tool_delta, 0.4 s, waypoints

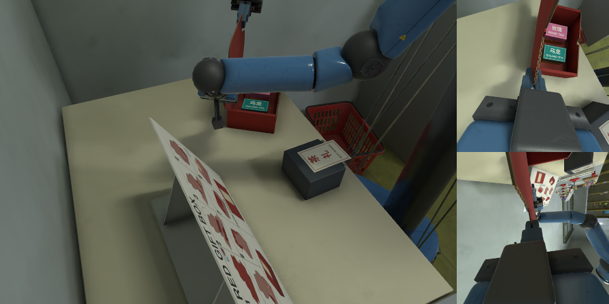R 39 491 1019, -20 26 -94, 98 3 -20, 2. L -9 598 788, 13 74 66, 98 0 -21, 6. Base. Camera 1537, 0 72 70, 100 0 0

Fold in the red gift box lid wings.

R502509500508499471499 L500500500500500500498 B500500500
